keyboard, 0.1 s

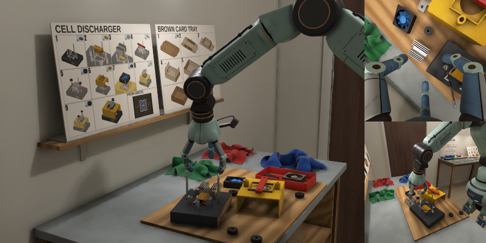R 68 374 1244, 9 96 28, -29 29 -91, 81, tips 0 -49 146, 42 24 146, -42 24 147. Base. Camera 495, 0 20 98, 100 1 0

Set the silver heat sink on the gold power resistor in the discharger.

> d3 f10 w15 k1
